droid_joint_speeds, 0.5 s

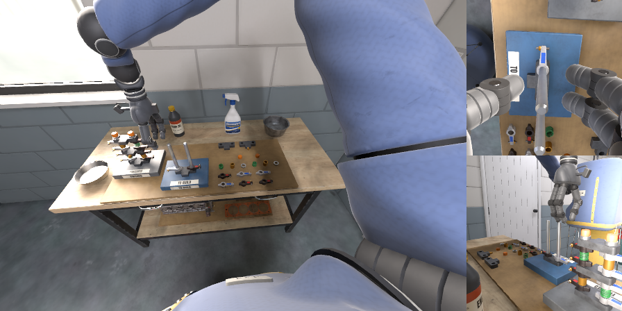R joints 125 5 -115 101 -62 30 -163, 682 149 252, 0 1 -100, 98 -18 0, 40, tips 0 -32 176, 15 30 178, -15 30 178. Torso joints 698. Base. Head -15 45. Camera 135 -24 656, 67 -18 -72, -26 -97 0

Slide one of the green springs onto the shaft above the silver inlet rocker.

[0.08, 0.37, -0.05, 0.28, -0.06, -0.04, 0.26, 0.81, 0.000, 0.015, -0.002, 0.000, -0.015, -0.002, 0.000, -0.011, -0.002, 0.003, 0.000, 0.000, 0.000, 0.00, 0.00]
